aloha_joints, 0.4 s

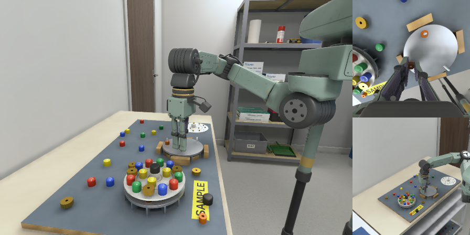R joints 56 107 -77 125 -69 91 -87, 596 65 74, 0 0 -100, -38 -92 0, 13. Torso joints 619. Base. Camera 542 596 315, 13 -95 -28, -99 -14 2
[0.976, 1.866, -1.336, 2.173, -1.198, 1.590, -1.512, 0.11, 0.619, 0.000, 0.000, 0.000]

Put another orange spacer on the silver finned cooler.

[0.974, 1.851, -1.366, 2.188, -1.227, 1.571, -1.506, 0.00, 0.619, 0.000, 0.000, 0.000]
